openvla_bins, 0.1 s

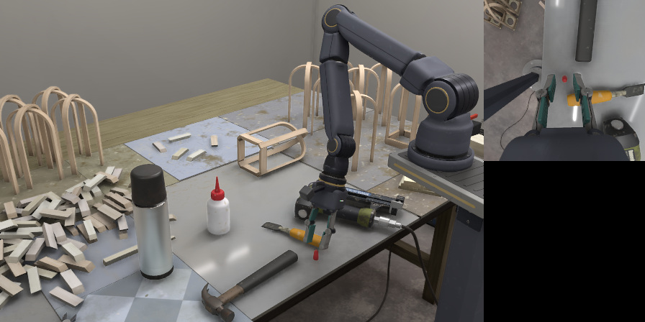R 176 185 1173, -22 96 18, -74 -28 61, 32. Camera 736, -1 -90 -44

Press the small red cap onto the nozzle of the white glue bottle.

128 132 130 128 128 128 84
